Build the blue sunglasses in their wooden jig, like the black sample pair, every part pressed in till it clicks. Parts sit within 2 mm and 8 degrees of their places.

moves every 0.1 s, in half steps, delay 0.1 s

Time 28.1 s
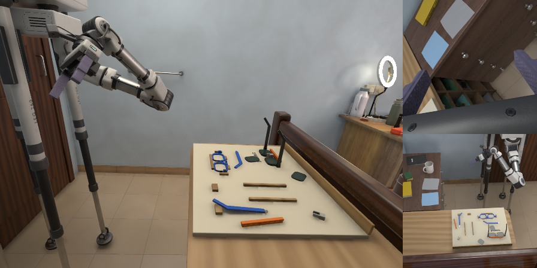C521 R418525374493564424420543543110e458547476

hold
B504499497
B516496488
B531492476
B545489465
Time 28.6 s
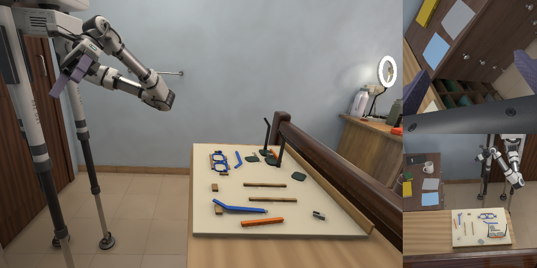C521 R419524372492564424421543544110e461547474

B553487459
B556486457
B553486459
B545488464
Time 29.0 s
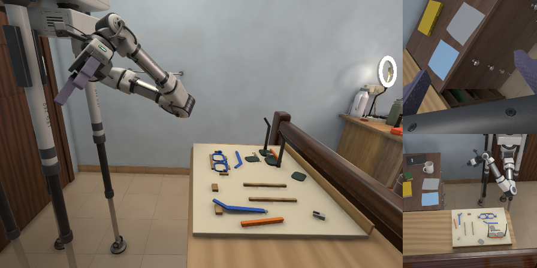C521 R432525356482564425427543554110e483547454

B533491473
B518495485
hold
hold
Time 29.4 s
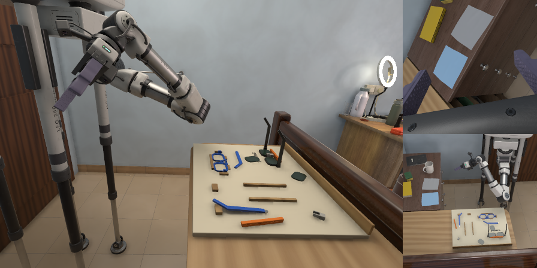C521 R437525346477564427431542559110e498547437

hold
hold
hold
hold
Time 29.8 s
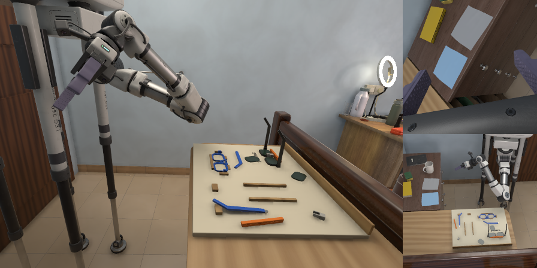C521 R437525346477564427431543558110e497547437

hold
R511498500502492501500
R525496502501482503460
R548496505502466505460
R569500507504454506460
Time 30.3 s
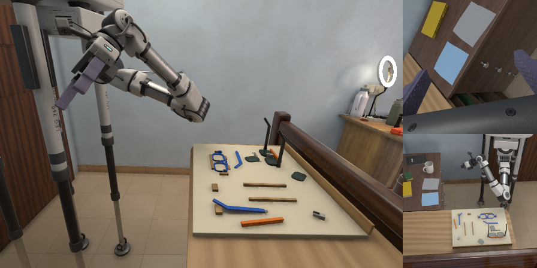C521 R439524346482564426427542554110e498546438

R591506510505444509500
R605512514504438510460e502496536
R611518520504438510468e498506536
R608524526502440510500
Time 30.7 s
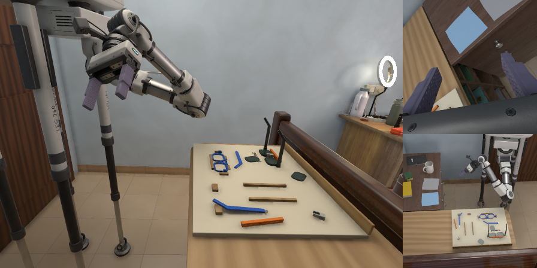C521 R457526349507566426409535523071e499544445

R607530530502442510500e498496556
R605532533501444509500e499484565
R601534538499444508500e495490559
R597534543499446508500e495484559
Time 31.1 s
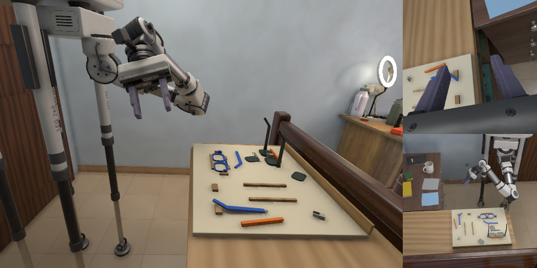C521 R481532355532569435406528482054e498544456

R594536546498446510500e493490553
R589536551496448509500e490488554
R584538553497448507500e492486551
R583540556495448507500e490478550
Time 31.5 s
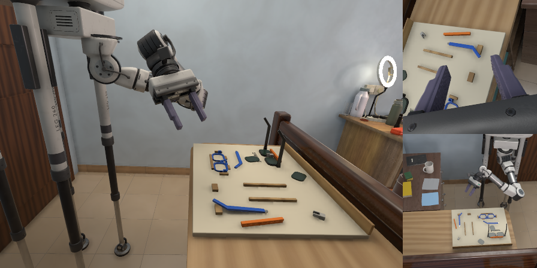C521 R501539364551571451418521446054e497542468

R580542562495448507500e488482549
R579544566495448507500e489478547
R575544568493448506500e489476543
R573544570491448505500e489470543
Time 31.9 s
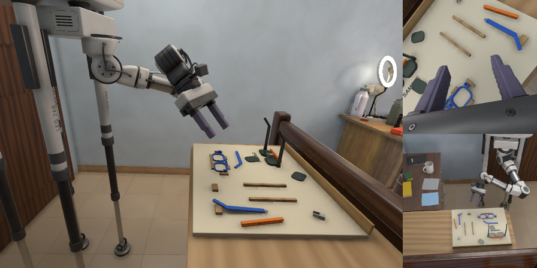C521 R518549377562572471444515418054e494538479

R569546574492446503500e490464539
R565550577492446503500e489474530
R562552576492446503500e491486520
R557554576490446502500e493486517
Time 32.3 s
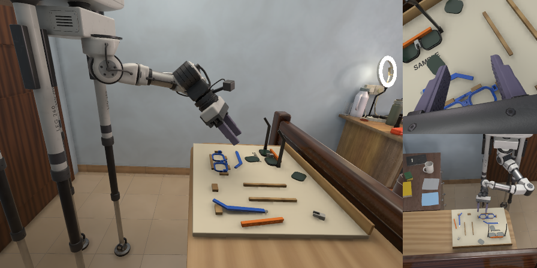C521 R533559393568573492480508402054e492532487

R548554568491448501500e499480508
R538548559491452501500e503470503
R526536541494464500500e506470496
R515524526496476500500e504486495
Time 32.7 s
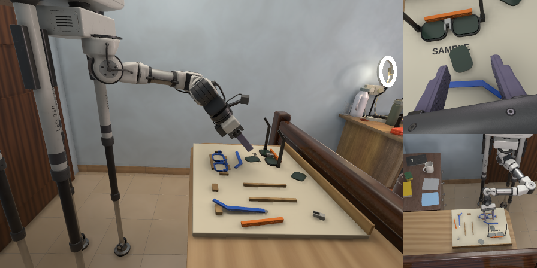C521 R544570408566574514519501402054e491528489

R506512511
R501504503500496500500
hold
hold
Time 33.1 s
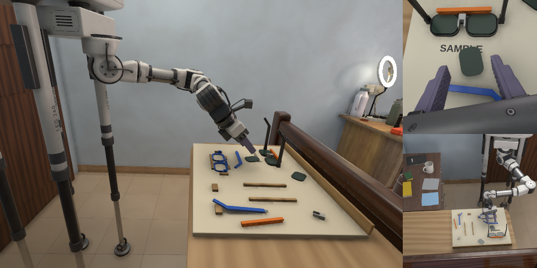C521 R546574412564574520530500405054e491526489

R509514504
R520528509
R522534509
R518530508
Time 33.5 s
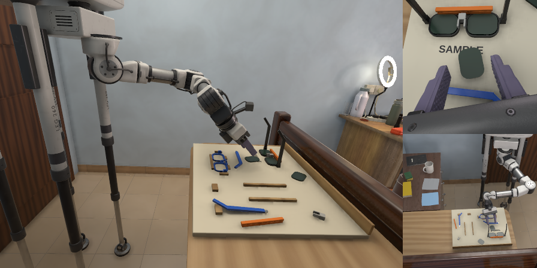C521 R548576412564574520530500405054e491527489

R511516505
hold
R500500500
hold
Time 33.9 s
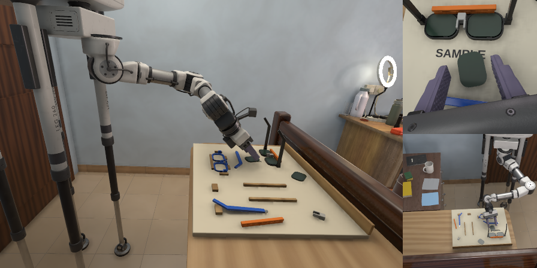C521 R551580413564574520530500405054e491529489

hold
R502504501
R504508500
R506512500
R508514501502498501500
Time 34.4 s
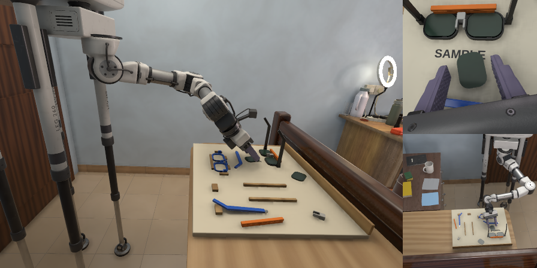C521 R551582413564574520530500405054e491529489

R507512503
R506510502
hold
hold
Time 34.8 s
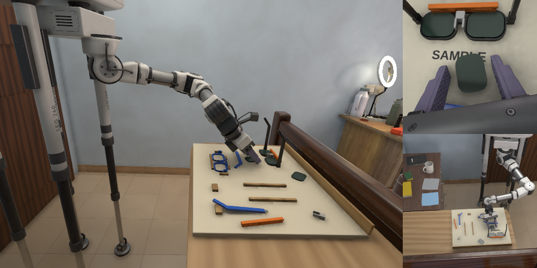C521 R553584414564574521531501405054e491530488

R500502500500500500478
hold
hold
hold
hold
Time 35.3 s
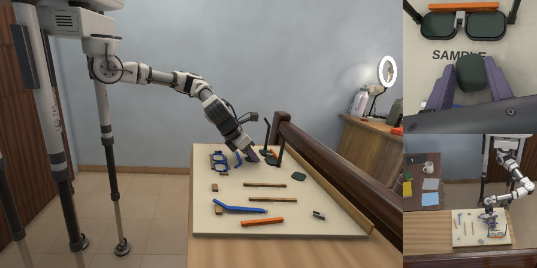C521 R553584414564574521531501405037e491530488

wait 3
R500496500500502500500
R498488499500504500500
R495480496500514500500
R490474494500524500500
R483474489500538500500
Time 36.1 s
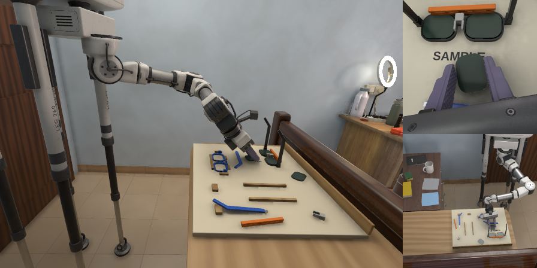C521 R552582413565574518526501403037e490529490

R475478483500550500500
R465482479500560500500
R459486474500566500500e455472561
R455492473500570500500e454466557
